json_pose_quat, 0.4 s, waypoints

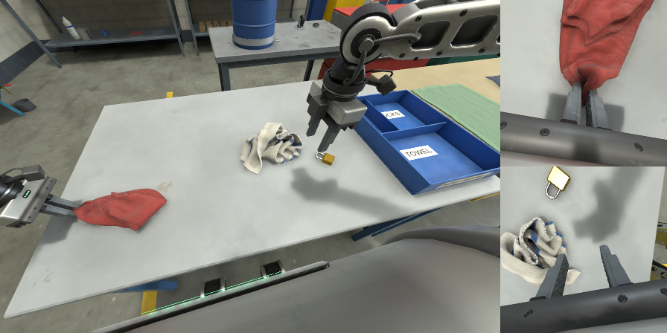R 358 -250 163, 0 0 -100, -100 -6 0, 46. L 389 402 16, -2 -34 -94, -100 7 0, 8. Base. Head -14 54. Camera 111 -18 454, 57 -14 -81, -24 -97 0
{"right": {"position": [0.358, -0.250, 0.163], "rotation": [0.002, -0.727, 0.687, -0.002], "gripper": 0.046}, "left": {"position": [0.389, 0.402, 0.016], "rotation": [0.125, 0.672, -0.720, 0.118], "gripper": 0.008}, "base": [0.000, 0.000, 0.000], "head": [-0.245, 0.942]}

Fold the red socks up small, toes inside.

{"left": {"position": [0.388, 0.401, 0.017], "rotation": [0.125, 0.674, -0.718, 0.118], "gripper": 0.005}}
